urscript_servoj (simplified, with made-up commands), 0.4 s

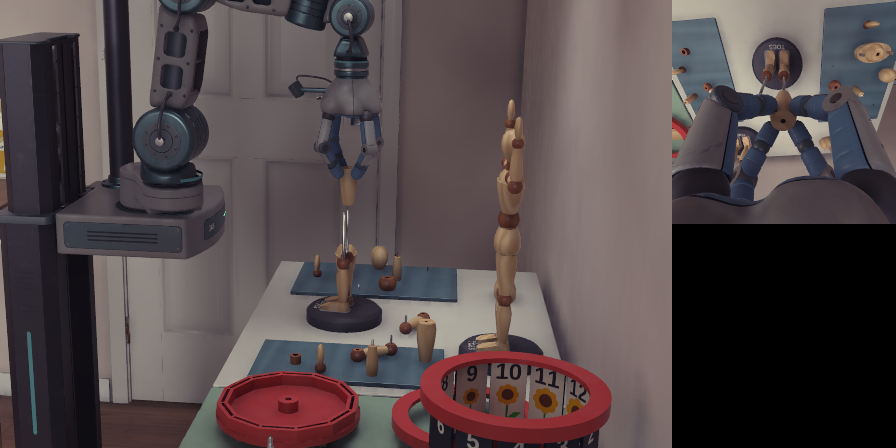R joints 63 -60 0 106 0 74 -44, 458 -165 274, 0 0 -100, 76 65 0, 24, tips 0 -23 157, 22 0 157, 0 20 157, -21 0 157. Torso joints 587. Base. Camera 620 -1902 631, -10 96 -25, 99 11 1
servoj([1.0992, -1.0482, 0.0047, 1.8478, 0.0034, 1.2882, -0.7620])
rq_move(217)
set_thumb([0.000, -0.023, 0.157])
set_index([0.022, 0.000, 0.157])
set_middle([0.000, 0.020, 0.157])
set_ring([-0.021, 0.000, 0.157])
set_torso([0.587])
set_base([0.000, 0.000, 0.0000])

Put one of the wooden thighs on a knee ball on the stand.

servoj([1.1017, -1.0550, 0.0074, 1.8733, 0.0028, 1.2598, -0.7570])
rq_move(241)
set_thumb([0.000, -0.016, 0.154])
set_index([0.011, -0.002, 0.152])
set_middle([0.000, 0.010, 0.152])
set_ring([-0.010, -0.002, 0.152])
set_base([0.000, 0.000, -0.0002])
